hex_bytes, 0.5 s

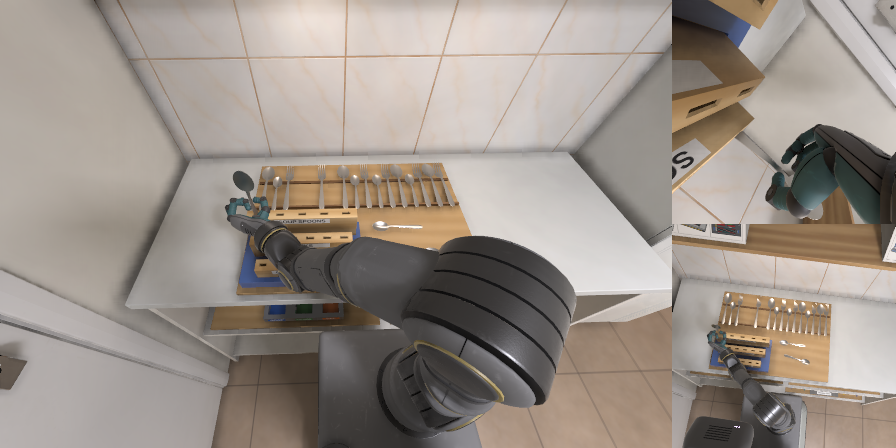R -185 416 385, -11 1 99, -99 -5 -11, 7, tips 14 25 91, 15 53 92, 5 36 62. Base. Head -2 53. Camera 594, 0 80 60, 100 0 0

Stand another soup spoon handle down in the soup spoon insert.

803801789800800800EBA800800800800800800800800800800800800800800
